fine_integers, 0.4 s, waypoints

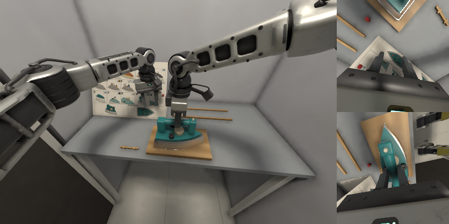R 446 1 123, 0 1 -100, -100 2 0, 24. L 579 136 113, 0 0 -100, -45 89 0, 49. Base. Camera 126 8 417, 79 7 -61, 9 -100 0
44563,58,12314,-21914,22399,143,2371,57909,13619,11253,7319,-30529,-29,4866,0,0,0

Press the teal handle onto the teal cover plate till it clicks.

44559,61,11331,-21913,22400,145,1176,57905,13618,11255,7320,-30529,-30,4866,-9,0,0
